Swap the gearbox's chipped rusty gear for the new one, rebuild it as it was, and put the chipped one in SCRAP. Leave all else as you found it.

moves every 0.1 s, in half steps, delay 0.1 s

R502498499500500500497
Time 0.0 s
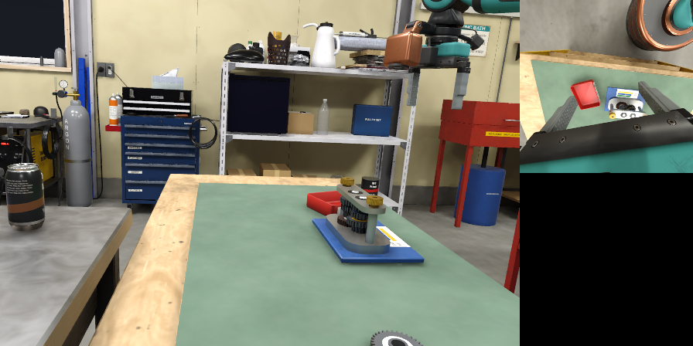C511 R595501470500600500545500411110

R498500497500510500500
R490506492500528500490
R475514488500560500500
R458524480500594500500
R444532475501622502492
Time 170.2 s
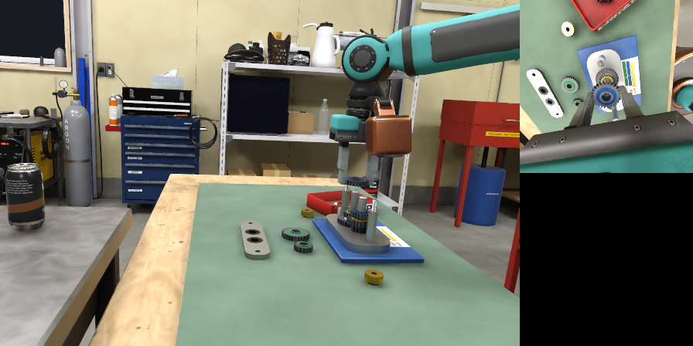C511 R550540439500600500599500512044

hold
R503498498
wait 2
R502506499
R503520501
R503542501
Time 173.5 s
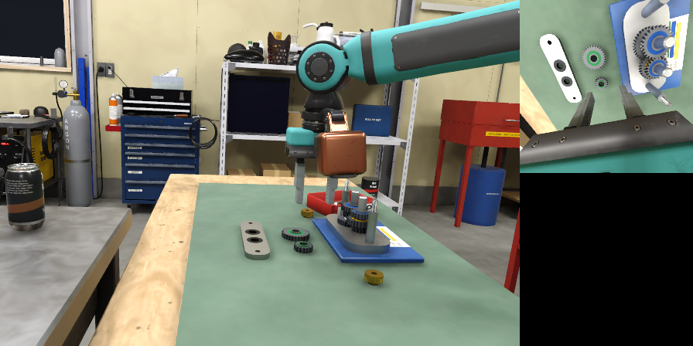C511 R526548420501600500599499512045

R489560488498498501497
R498534494498500501497
hold
R502504499
hold
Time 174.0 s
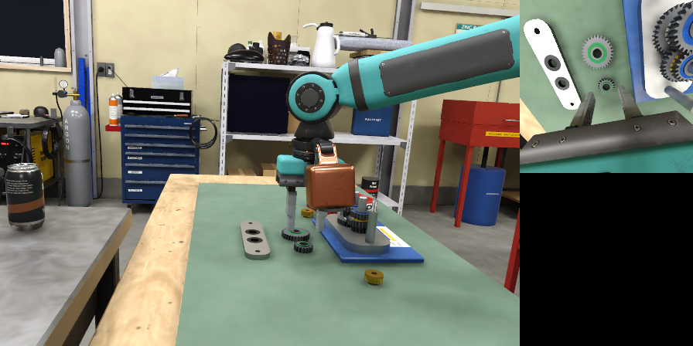C511 R524558418500600500599500512042

hold
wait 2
R503516501
R503534501
R503550501
R503552498
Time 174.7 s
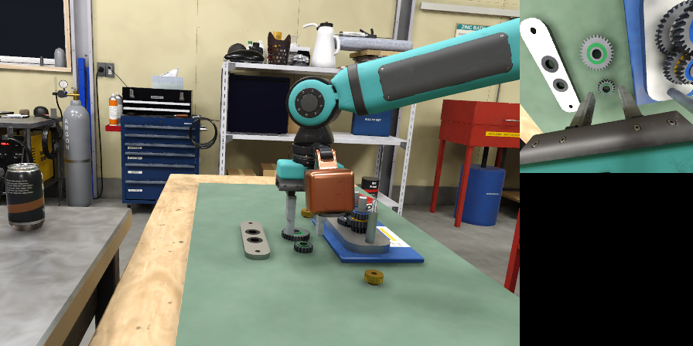C511 R524561418500600499599500512042

R503538498
R503522498
hold
hold
hold
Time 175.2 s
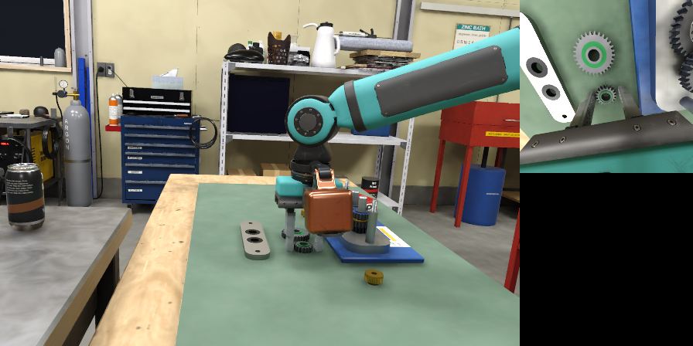C511 R524567418500600499599500512042

R502496499501500502460
R502496499501500502460
R502496499501500502466
hold
hold
hold
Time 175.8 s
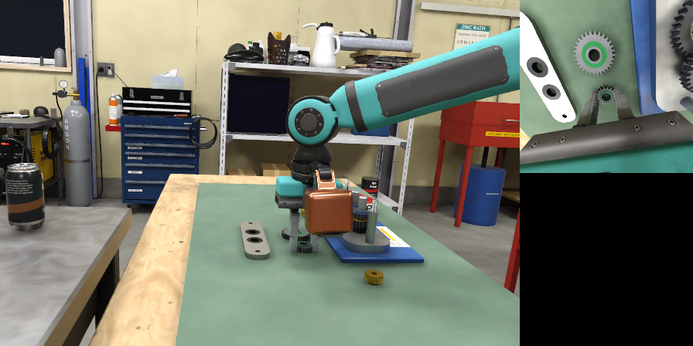C511 R524567418500600500599500512028

R503482501
R503462501
R503430501
R503402501
R511384502
R519374507
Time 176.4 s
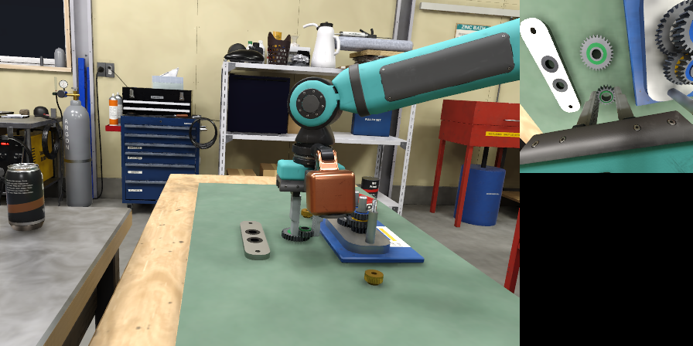C511 R524558418500600500599500512028

R542378515
R566388523
R596414534
R616442542
R622474545
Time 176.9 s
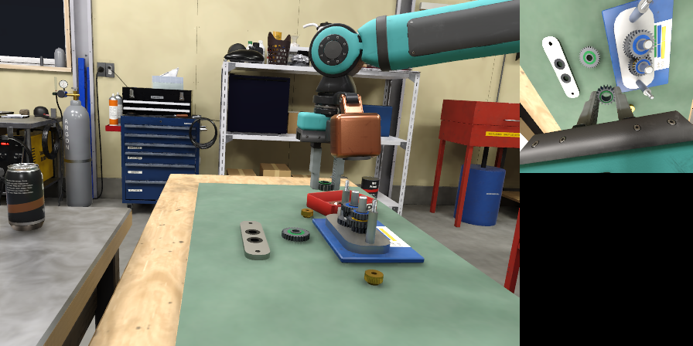C511 R534538422499600500599501512028

R613500542
R583524530
R552536516
R524530508
hold
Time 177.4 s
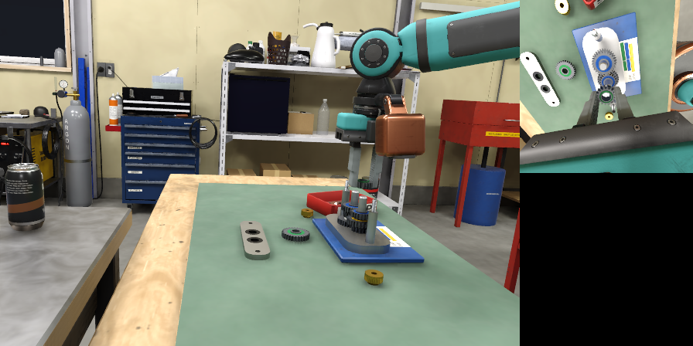C511 R550538428499600500599501512028

hold
R504498499
hold
hold
R503506498
R503516498
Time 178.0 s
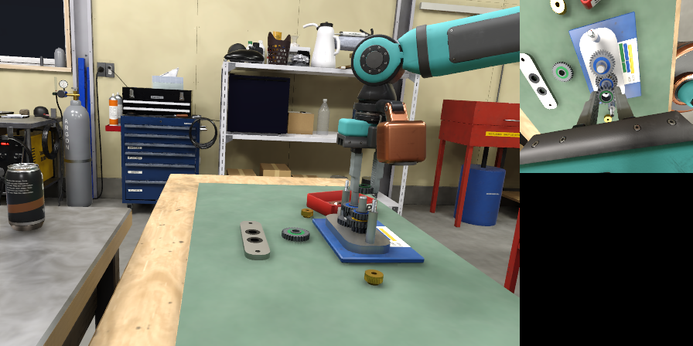C511 R551541429500600500599500512028

R503530498
R502540499
R502542499
R502538499
hold
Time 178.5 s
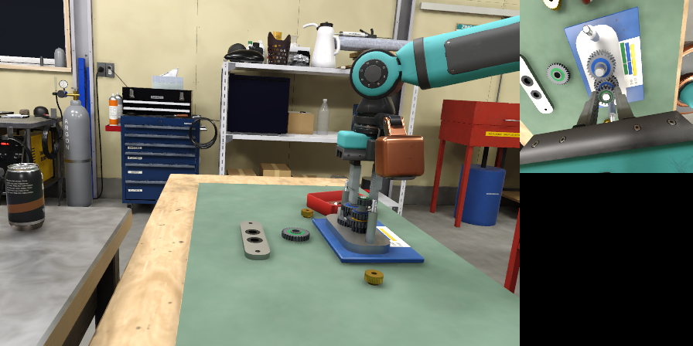C511 R551547428500600500599500512028

hold
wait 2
R504498499
hold
R503498501500500500512
hold
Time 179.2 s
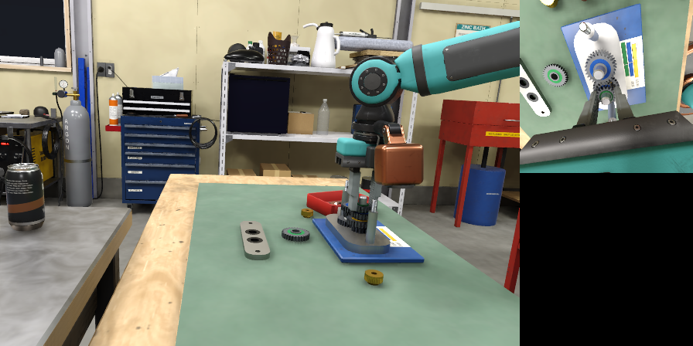C511 R551550428500600500599500512028

R502498499
hold
R503494498
R502480499
R500462500500500500503
R489438502
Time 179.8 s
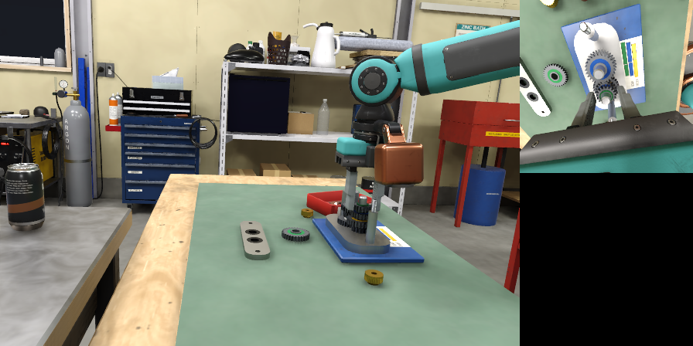C511 R551549428500600500599500512041

R473424506500500500510
R436434512
R400462520500500500509
R374500525
R365534526500498500504
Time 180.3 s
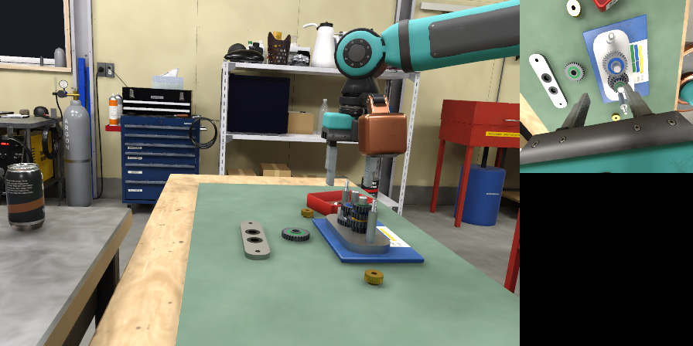C511 R542538430500600500599500512062

R383572524
R410598517
R445600511
R472582505
R489550502
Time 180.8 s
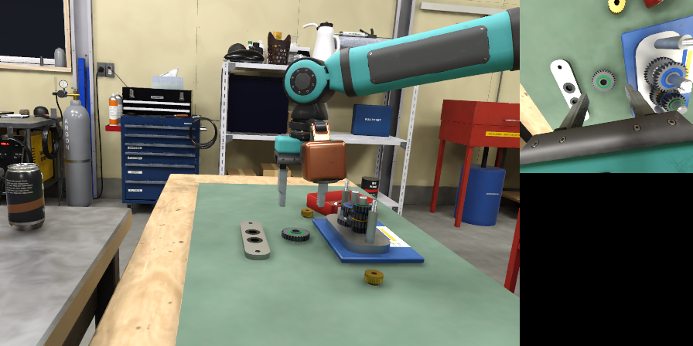C511 R523553434501600500599499513066

R500526500
R502508499
hold
hold
hold
R502516499
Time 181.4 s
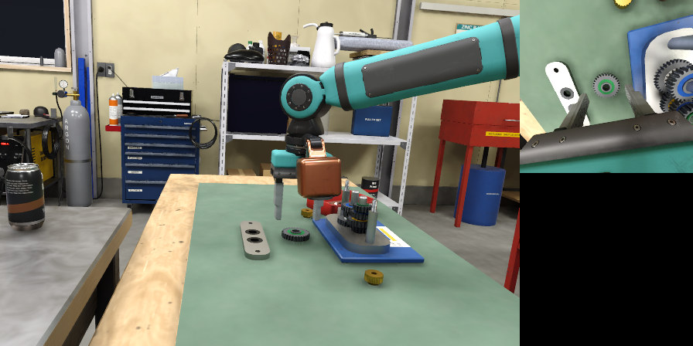C511 R522558435500600500599500513066

R502534499
R503550501
R503552501
R503538501
R502522499
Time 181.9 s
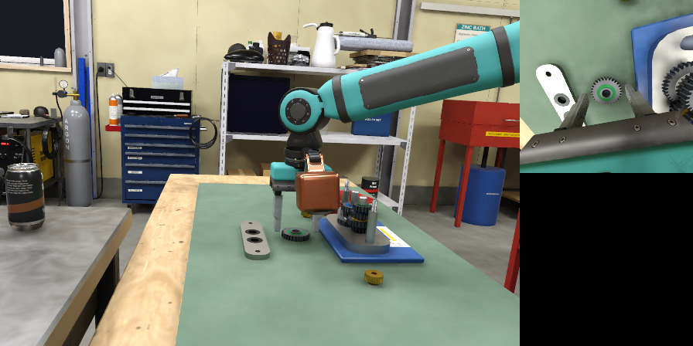C511 R522565435500600500599500513066

hold
hold
hold
R503498501500500500460
R503498501500500500460
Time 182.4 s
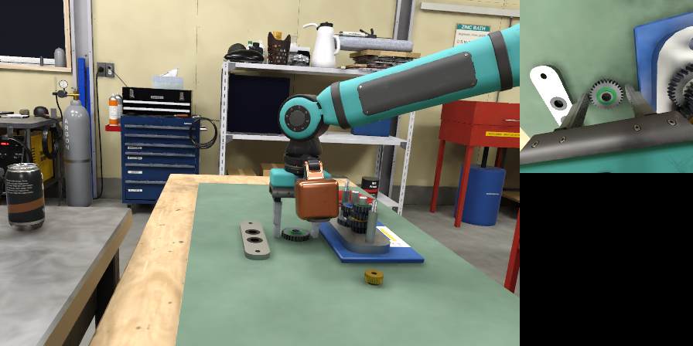C511 R522567435500600500599500513062

R503498501500500500460
R503498498500500500490
R503498498500500500490
R503498498500502500490
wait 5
R503482501
R503464501
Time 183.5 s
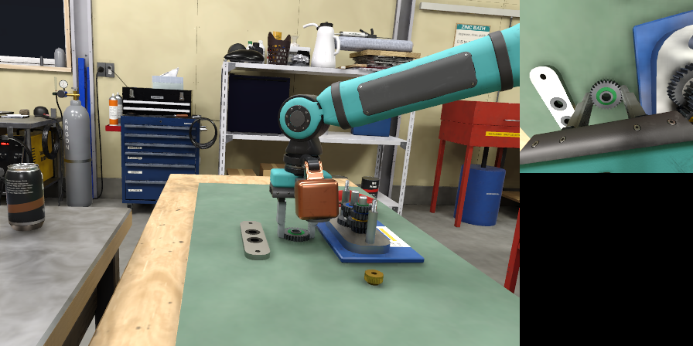C511 R522567435500600500599500512050

R503430501
R503402501
R510380500
R520372501
R542376505
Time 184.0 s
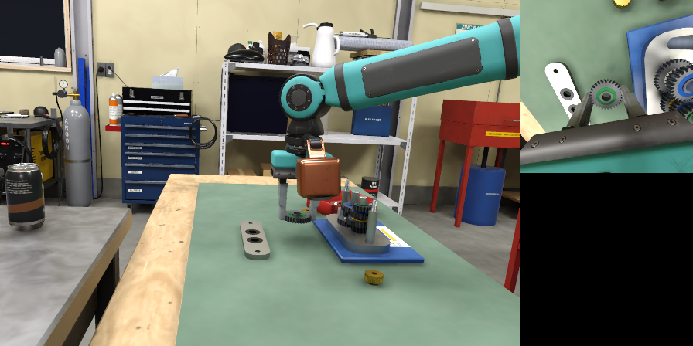C511 R522558435500600500599500512050

R567388510
R598412516
R621438517
R627472520
R618500517
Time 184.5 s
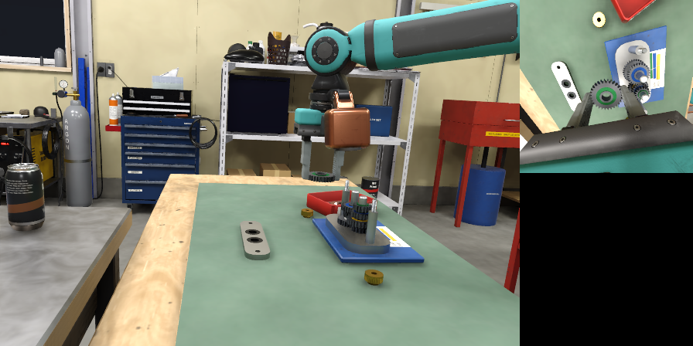C511 R534537437500600500599500512050

R587522514
R553534507
R526528502
hold
R504504499
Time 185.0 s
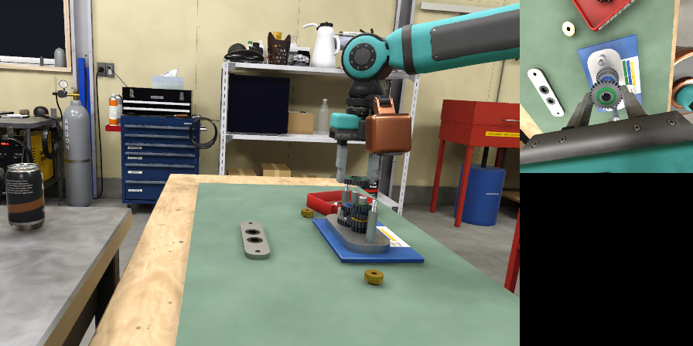C511 R550540439500600500599500512050

hold
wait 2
R502506499
R503516498
R503530498
R504540499
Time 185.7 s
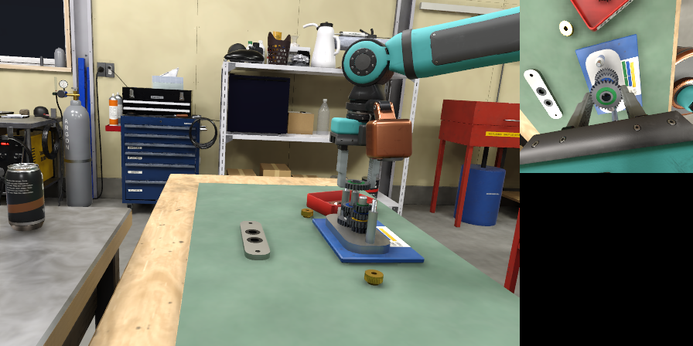C511 R550542439500600500599500512050

R503540501
R502536499
R502522499
hold
hold
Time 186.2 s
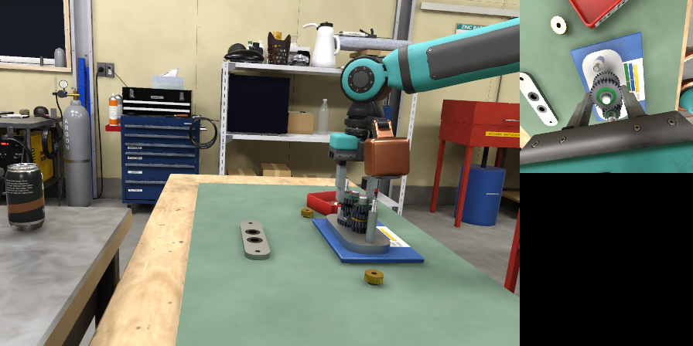C511 R550549439500600500599500512050

hold
hold
hold
R503498501500498500512
hold
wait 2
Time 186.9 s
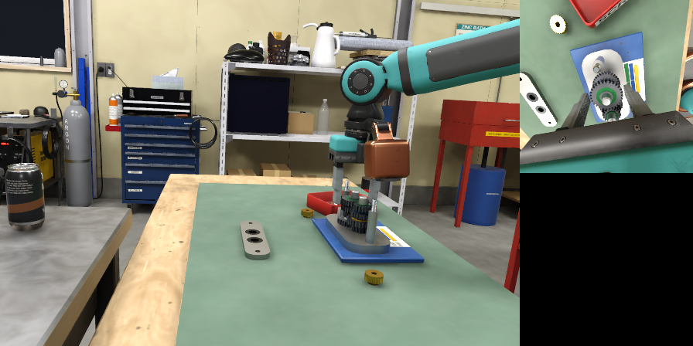C511 R550550439500600500599500513062

R503488498
R503474498
R498452497
R487428495
R461428488
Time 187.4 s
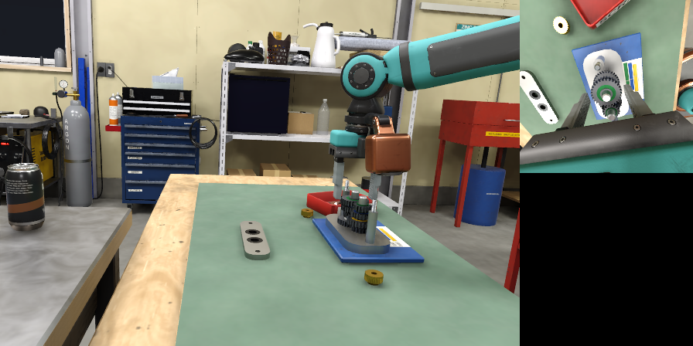C511 R550547439500600500599500513062

R424444481
R392468472
R367486467
R356496462
R352500463
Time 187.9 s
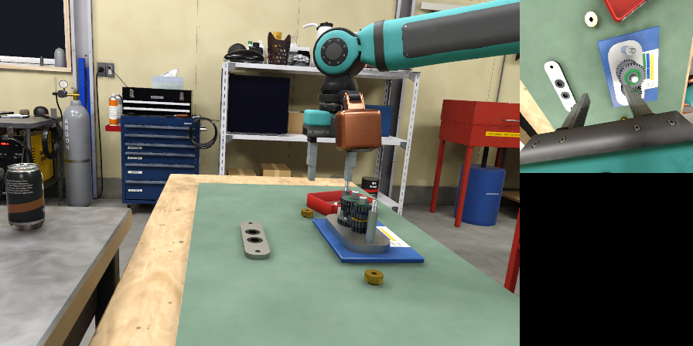C511 R533538435501600500599499513062

R356514462499502503497
R362536463499502503497
R382566469
R408594475
R438602484
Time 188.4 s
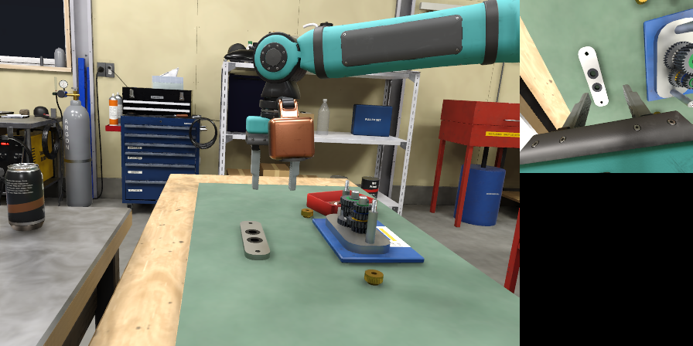C511 R507544429500600500599500512059

R467592491
R487564495
R499536498
hold
hold
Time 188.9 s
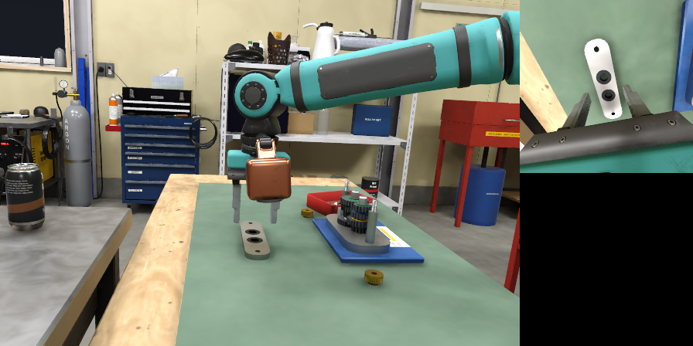C511 R501558427500600500599500512059

hold
hold
R502514499
R502530499
R502544499
R502546499
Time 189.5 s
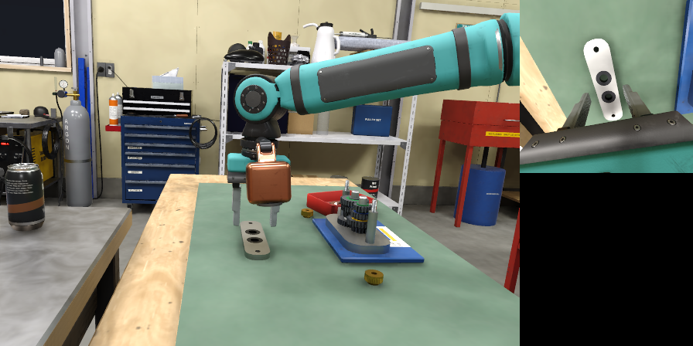C511 R501560427500600500599500512059

R502534499
hold
R504506499
R504500499
hold
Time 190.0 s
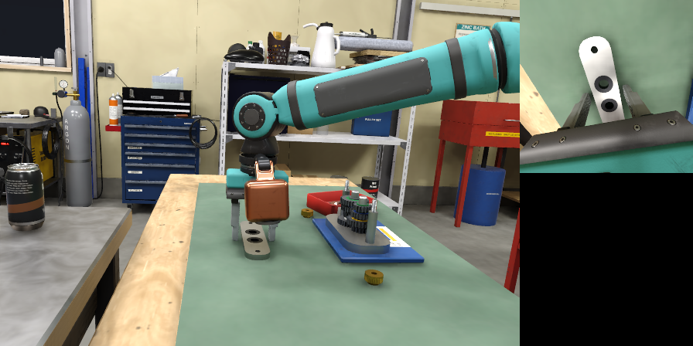C511 R501567427500600500599500512059

R502498499500500500460
R502498499500500500460
R502496499500500500460
R502496499500500500490
R502496499500500500490
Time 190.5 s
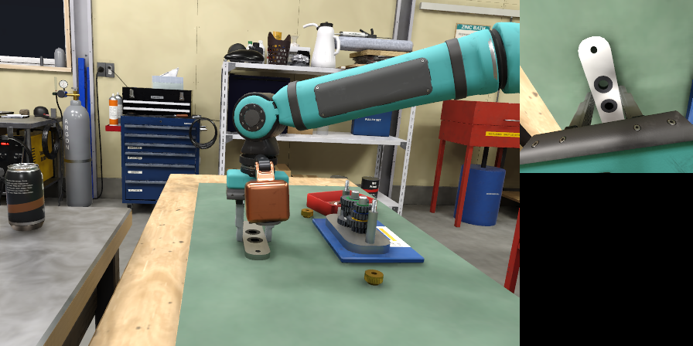C511 R501567427500600500599500512043

R502496499500500500490
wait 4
R503480501
R503462501
R503428501
R507398500
R516376502
R531372503
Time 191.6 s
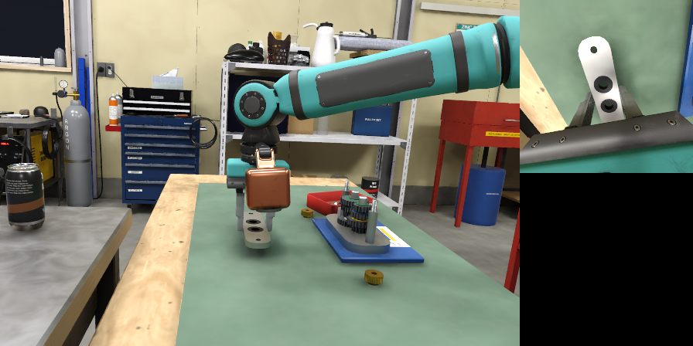C511 R501560427500600499599500512043

R558382507
R587398511
R617424515
R637450516
R649474520
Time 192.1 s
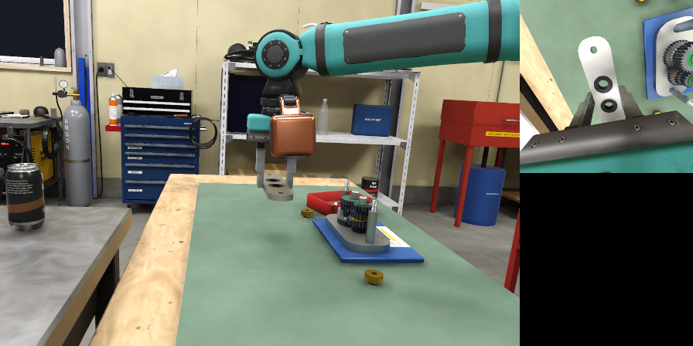C511 R512540429500600499599500512043

R653488519
R653496519
R648500518
R621504515
R592508510
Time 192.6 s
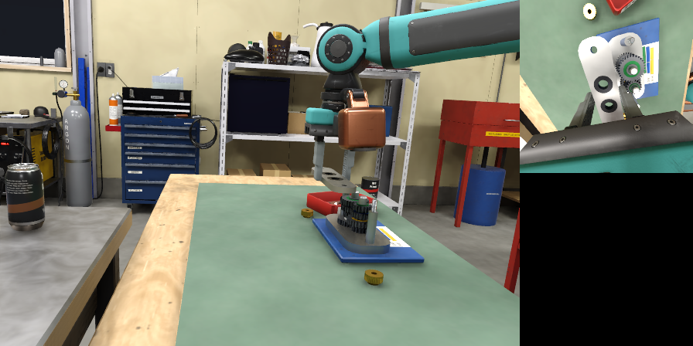C511 R536537432500600499599501512043

R555508506
hold
hold
hold
hold
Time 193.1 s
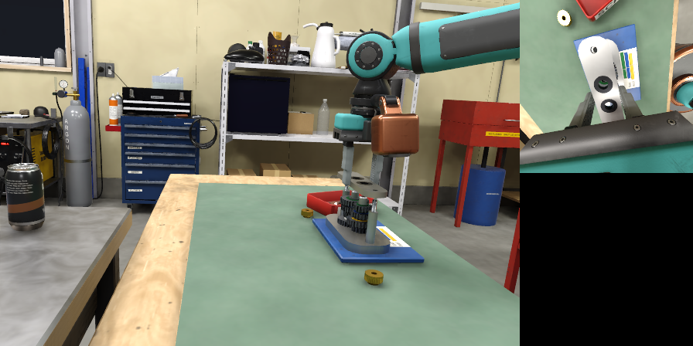C511 R551539434500600499599500512043

R502502499
R502512499
R502524499
R502532499
R503532498
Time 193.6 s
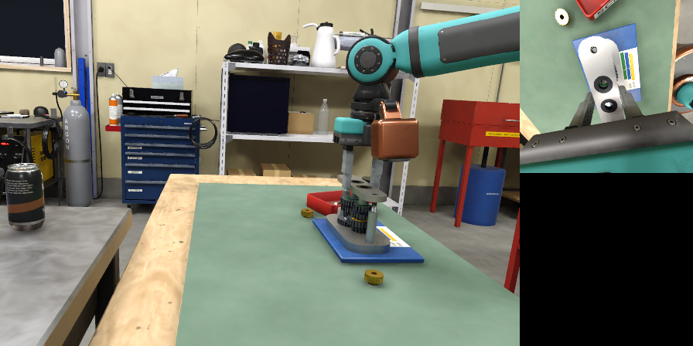C511 R551541434500600499599500512043

R503528498
R503518498
hold
hold
R503498501
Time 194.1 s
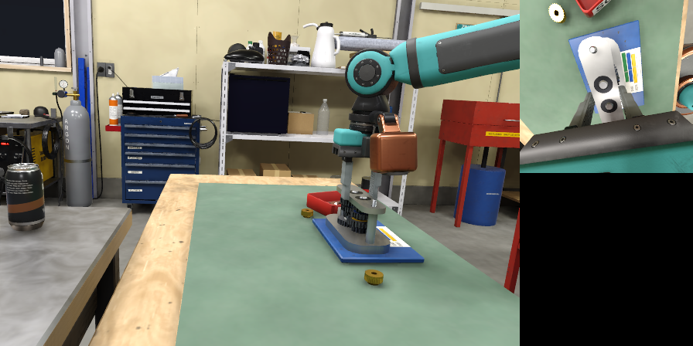C511 R551546434500600499599500512044

hold
hold
R503500501500500500514
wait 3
R503488498
R503472498
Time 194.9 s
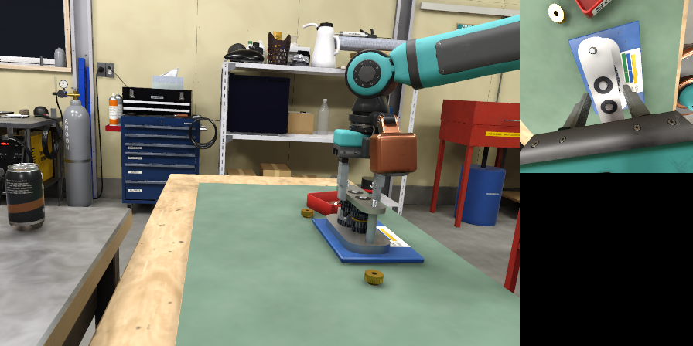C511 R551546434500600499599500512058

R503456486500496500500
R501446466500488500497
R497450432500476500500
R497466396500464500497
R496482370500454500493
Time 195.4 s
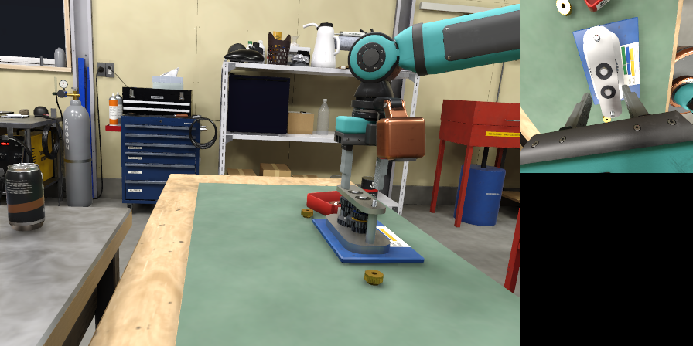C511 R550539428500600499598500519051

R497494352500450500500
R497508350500448500496
R497528352500450500500
R497558371500456500500
R498588397498464501500
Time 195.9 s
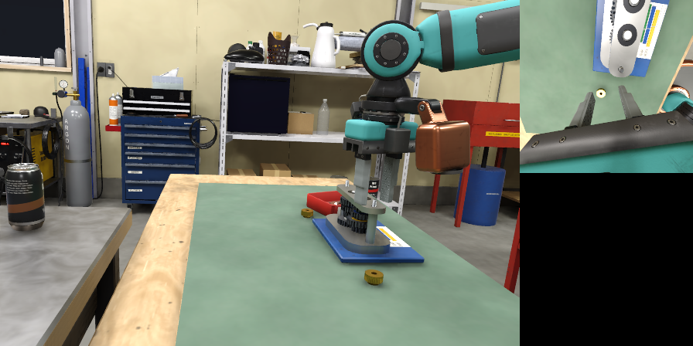C511 R549539405501600500589499546044

R501598430498476501500
R501590458498486501500
R503564479
hold
hold
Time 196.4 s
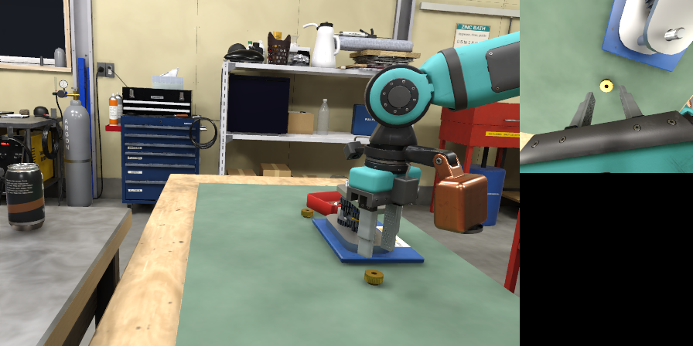C511 R549556391500600500580500560044

hold
hold
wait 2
R502516499
R503536501
R503552501
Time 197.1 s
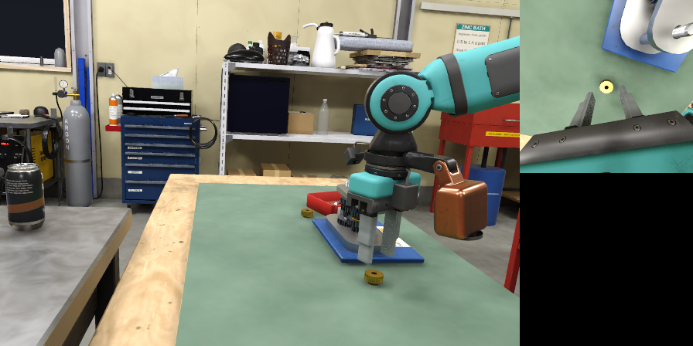C511 R549557390500600500580500560044

R503554501
R502538499
R503524498
hold
hold
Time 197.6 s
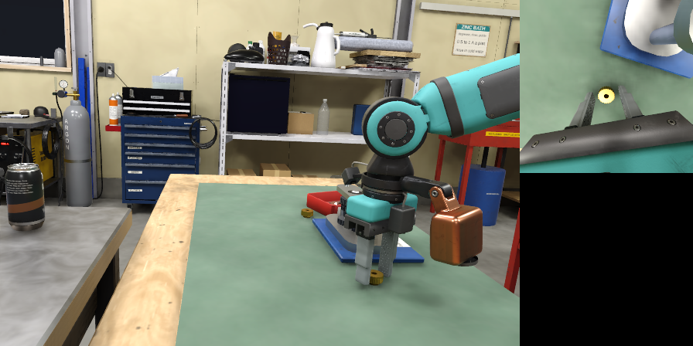C511 R549566391500600500580500560044

R502498499
R502496499500500500460
R502496499500500500460
R503496501500500500460
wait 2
R502498499
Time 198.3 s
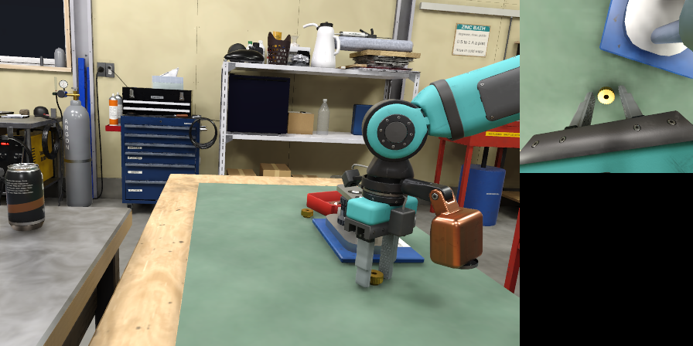C511 R549567390500600500580500560044

R502498499500500500469
hold
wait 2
R502482499
R502462499
R503426501
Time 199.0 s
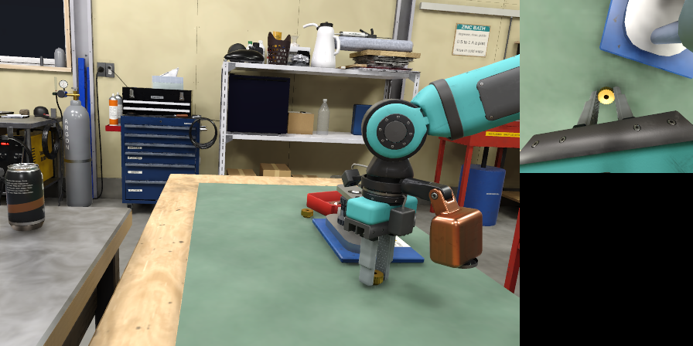C511 R549567391500600500580500560027

R504398502500498500500
R504376509500496500500
R505370521500492500500
R509378549500480500500
R516396576500468500500
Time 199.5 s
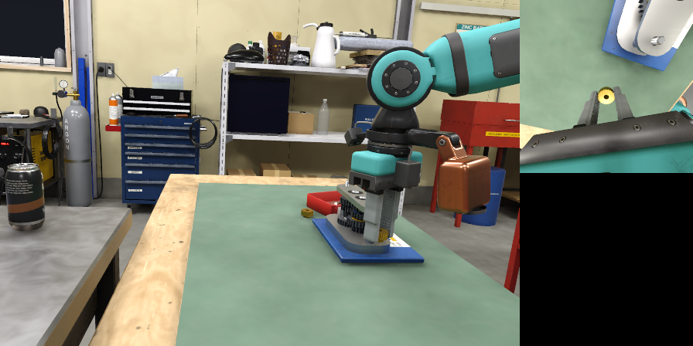C511 R549549392500600500579500561027

R521430606501458502500
R523462622501452502500
R521490609503458501500
R516506584502466499500
R512510550
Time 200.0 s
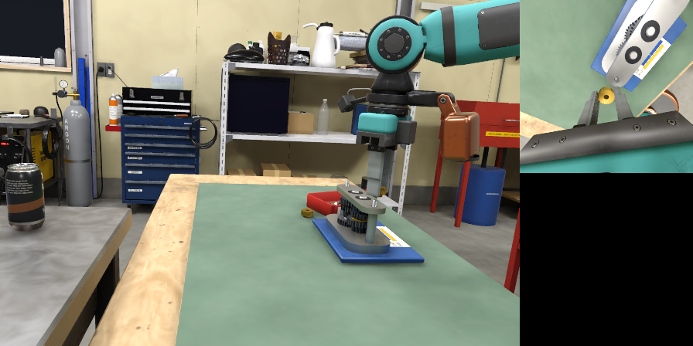C511 R552537411500600499560501580027

R507506524
hold
hold
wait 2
R503504501
R504512499
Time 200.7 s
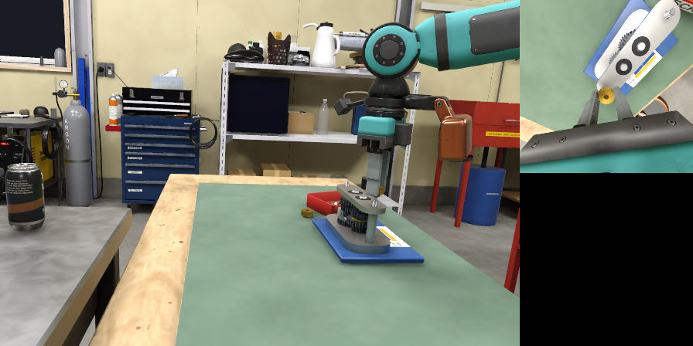C511 R553538416501600500555500584027

R504518499
R502520499
R502514499
hold
hold
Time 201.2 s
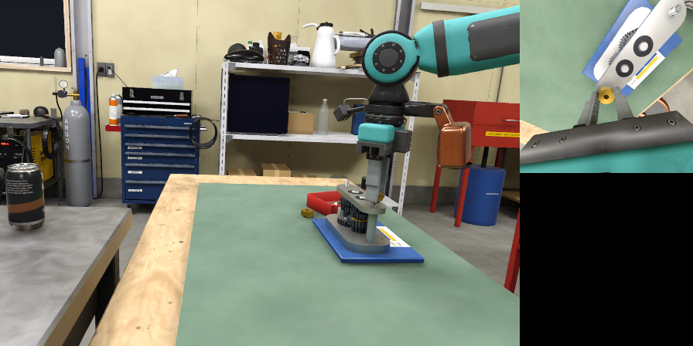C511 R553541416501600500555500584027

hold
hold
R502500499501526502500
R502500499501556502500
R502500499500596500500
R502500499500624500500
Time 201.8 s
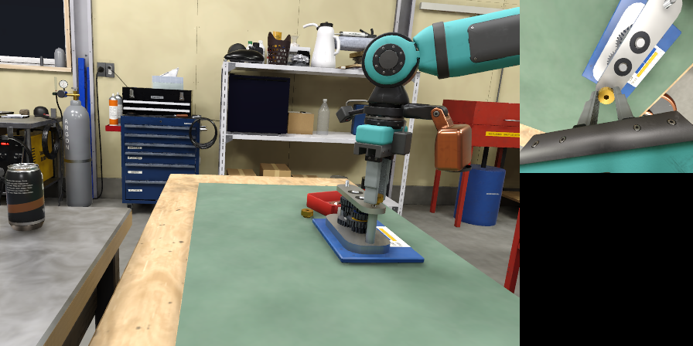C511 R553542416500600500566500575026

R502500499500644500500
R502500499500654500500
R502500499498658501500
R502500499498658501500
R502500499498658501500
